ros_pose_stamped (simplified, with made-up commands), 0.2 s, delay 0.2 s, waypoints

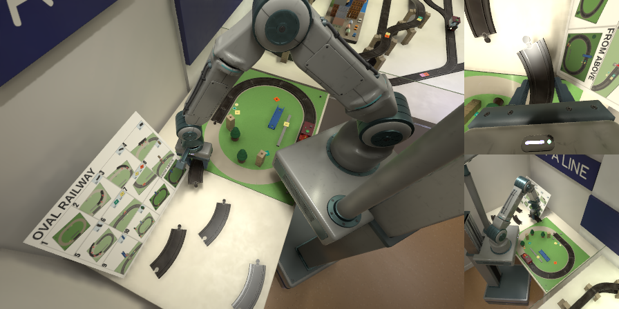R 297 444 878, 0 0 -100, 61 79 0, 51. Base. Camera -109 516 1617, 45 -23 -86, -43 -90 2
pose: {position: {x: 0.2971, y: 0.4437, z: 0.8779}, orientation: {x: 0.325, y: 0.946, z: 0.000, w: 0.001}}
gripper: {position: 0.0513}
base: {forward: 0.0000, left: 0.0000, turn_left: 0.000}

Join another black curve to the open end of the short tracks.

pose: {position: {x: 0.3960, y: 0.3647, z: 0.8703}, orientation: {x: 0.261, y: 0.965, z: -0.003, w: 0.002}}
gripper: {position: 0.0421}
base: {forward: 0.0011, left: 0.0000, turn_left: -0.001}
